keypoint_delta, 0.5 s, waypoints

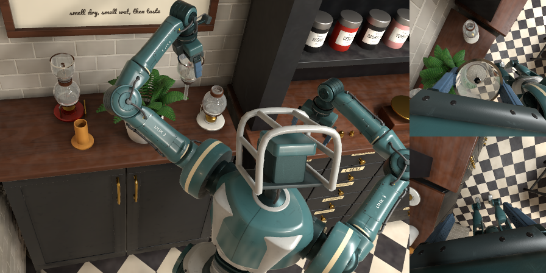R 500 1037 955, 0 100 0, 81 0 -59, 110. L 77 885 1071, 21 97 14, 52 1 -85, 85. Base. Camera 1315, 10 75 65, 99 -14 0

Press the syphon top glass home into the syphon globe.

R500500500 L622555658491500503521500489 B500500500
